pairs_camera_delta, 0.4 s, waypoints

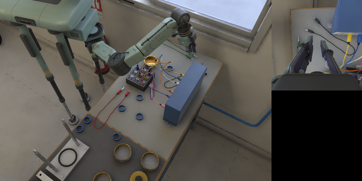R 305 -212 1225, 39 53 75, -49 81 -31, 21. Base. Camera 1963, -3 -57 -82

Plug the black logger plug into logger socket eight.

position x=+63 y=+26 z=+16 rotation rx=-9.5 ry=-21.0 rz=-11.6 | base forward=+0 left=+0 turn_left=+0.0
